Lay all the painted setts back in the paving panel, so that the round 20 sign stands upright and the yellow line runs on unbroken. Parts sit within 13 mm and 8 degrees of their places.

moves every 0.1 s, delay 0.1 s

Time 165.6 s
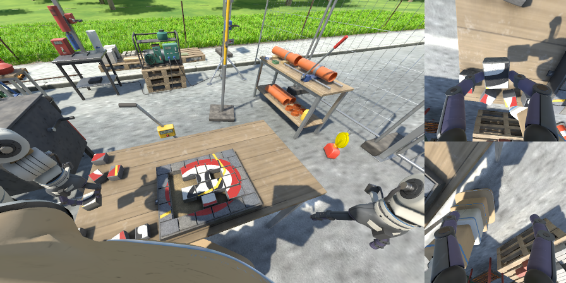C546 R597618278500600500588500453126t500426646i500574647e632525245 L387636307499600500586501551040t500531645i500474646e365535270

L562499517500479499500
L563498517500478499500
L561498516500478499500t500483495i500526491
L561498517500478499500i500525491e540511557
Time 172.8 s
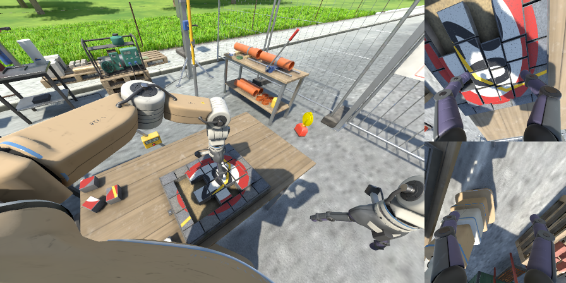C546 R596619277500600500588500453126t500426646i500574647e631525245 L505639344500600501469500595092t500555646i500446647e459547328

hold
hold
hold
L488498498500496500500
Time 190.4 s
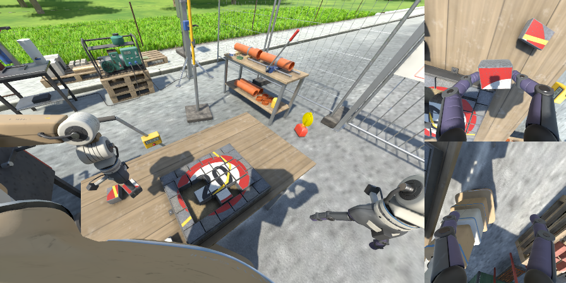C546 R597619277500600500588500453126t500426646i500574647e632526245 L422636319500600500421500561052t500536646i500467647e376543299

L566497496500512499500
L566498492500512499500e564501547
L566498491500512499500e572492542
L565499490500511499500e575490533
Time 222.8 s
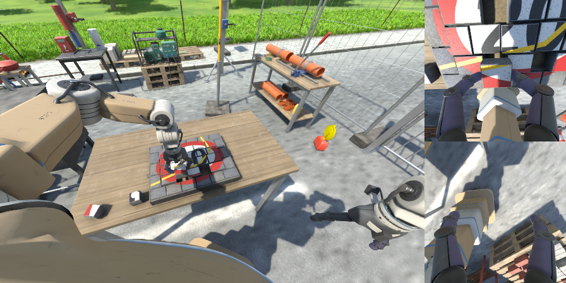C546 R596619277500600500588500453126t500426646i500574647e632525245 L464641343500600500596500529049t500536646i500470646e419546329

hold
hold
L499501499
L498505500500500499500
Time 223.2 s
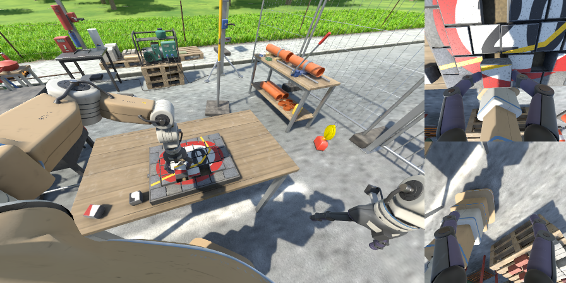C546 R596619277500600500588500453126t500426646i500574647e632525245 L464641343499600500596500529049t500536646i500470646e419546330

L499509500
L499512500
L499513499
L499510499
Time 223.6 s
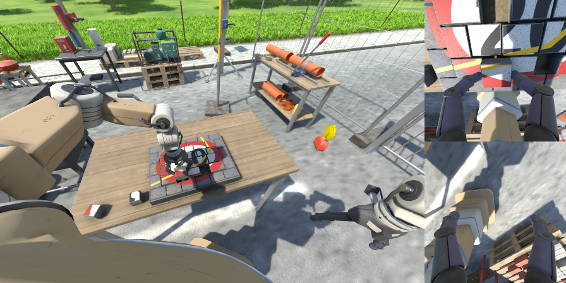C546 R596619277500600500588500453126t500426646i500574647e632525245 L463646343500600500596500529049t500536646i500470646e419549329

L500508498
L500506499
L500504499
L500501499
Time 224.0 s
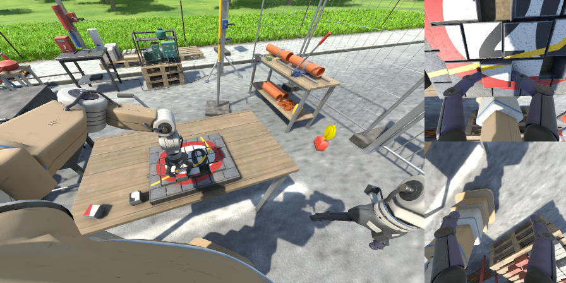C546 R596619277500600500588500453126t500426646i500574647e632525245 L463651343500600500596500529049t500536646i500470646e420552329

hold
hold
Lt500492499i500511498
L500497499t500501500i500501500
L499492498500498500500t500502500i500498500
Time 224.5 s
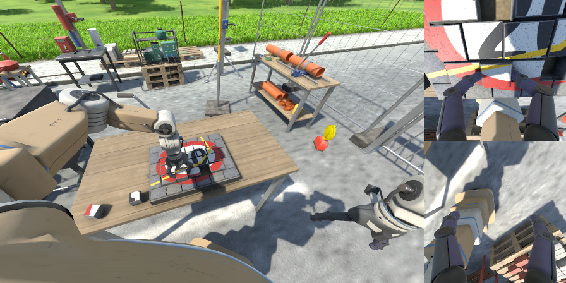C546 R596619277500600500588500453126t500426646i500574647e632526245 L463651343500600500596500529050t500536646i500470646e420552329

L498485498500494500500t500504500i500496500
L493480496500483500500t500509500i500487500
L488478493500473500500t500513500i500482500
L480480489500463500500t500509500
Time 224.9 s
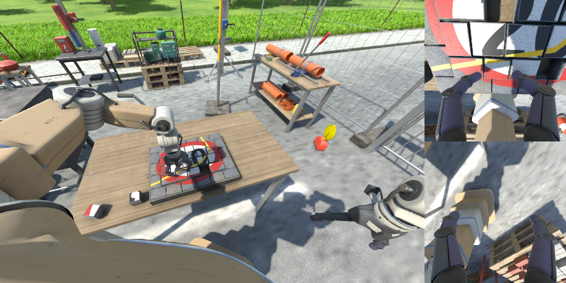C546 R596619277500600500588500453126t500426646i500574647e632526245 L462646342500600500592500540060t500541646i500464647e418550329

L475486486500457500500t500505500
L472491485499453500500
L473495486499453500500
L474497486500452500500e476498488
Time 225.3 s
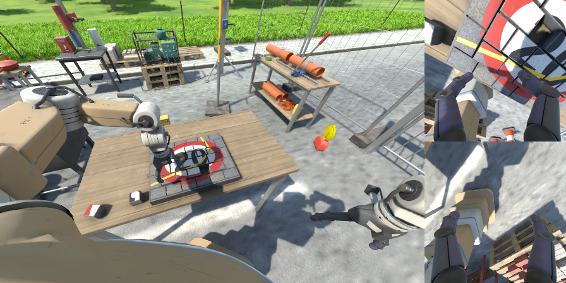C546 R596619277500600500588500453126t500426646i500574647e632526245 L452640338500600500552500586083t500550646i500451647e406548325

L475498487500453500500
L476498487499452500500
L476499486499451500500
L476499487500452500500
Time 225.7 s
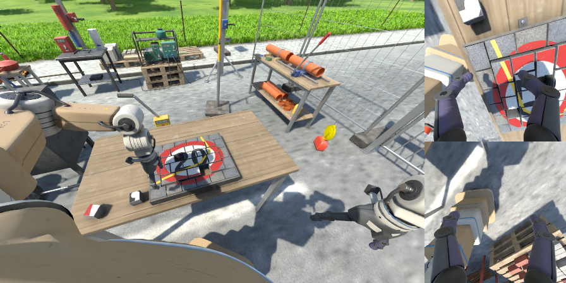C546 R596619277500600500588500453126t500426646i500574647e632526245 L442640332500600500483500599084t500551646i500450647e395548319

L476499487500453500500
L476500487500454500500
L475501486499453500500
L474503486500452500500
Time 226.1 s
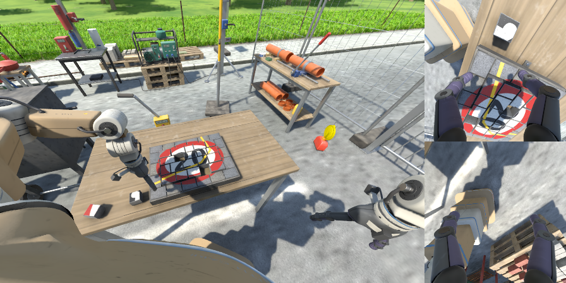C546 R597619277500600500588500453126t500426646i500574647e632526245 L431640327500600501423500563084t500551646i500450647e386548311

L473505486500453500500
L472509485500455500500
L475511487500461500500
L481512490500469500500
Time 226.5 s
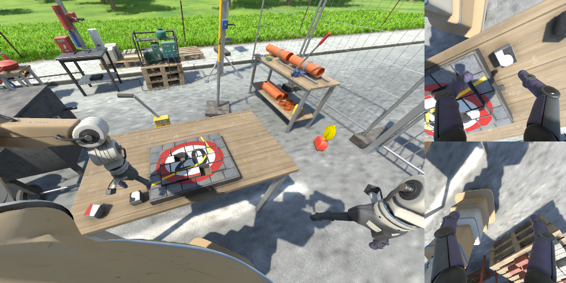C546 R597619277500600500588500453126t500426646i500574647e632526245 L420643321500600500400500499084t500551646i500450647e377546301

L489511493500480500500
L495506496500490500500
L499501498
L500499498
